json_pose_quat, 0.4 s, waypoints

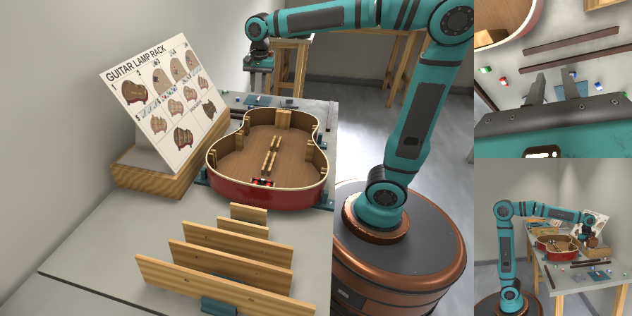R 550 -245 117, 0 1 -100, 95 -31 0, 30. Camera 635 788 549, 0 -80 -60, -100 1 -2
{"arm": {"position": [0.550, -0.245, 0.117], "rotation": [0.004, -0.810, -0.587, -0.003], "gripper": 0.030}}

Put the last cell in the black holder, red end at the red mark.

{"arm": {"position": [0.537, -0.381, 0.124], "rotation": [0.000, -0.810, -0.586, 0.002]}}
